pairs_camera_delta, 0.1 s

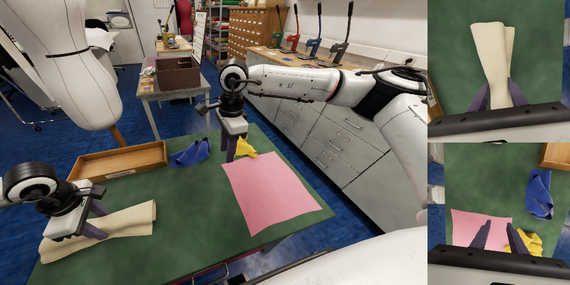R 46 38 499, 0 73 68, -29 -65 70, 45. L -344 263 449, 1 73 68, 29 65 -70, 47. Base. Head -17 43. Camera 1297, 0 -73 -68

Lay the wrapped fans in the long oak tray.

R: position x=+0 y=+0 z=+0 | L: position x=+0 y=-12 z=-7 rotation rx=+0.1 ry=+0.0 rz=+0.0 grip=-9 | base forward=+0 left=+0 turn_left=+0.0
